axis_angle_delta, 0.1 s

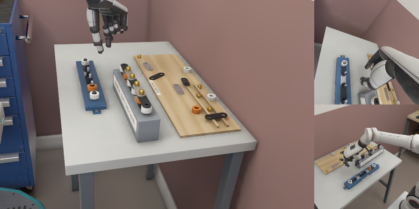R 539 154 975, 6 -6 -100, 58 81 -1, 21, tips 21 37 176, 22 97 178, 9 61 105, -14 57 94, -31 56 84. Base. Camera 372 -928 1392, 28 81 -51, 96 -28 8

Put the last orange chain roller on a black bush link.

position: 4.1 -5.0 1.7; rotation: -0.21 -0.18 0.96 2.6; gripper: 2.1; thumb: 0.0 0.0 0.0; index: 0.0 0.0 0.0; middle: 0.0 0.0 0.0; ring: 0.0 0.0 0.0; little: 0.0 0.0 0.0
base: 0.0 0.0 0.0
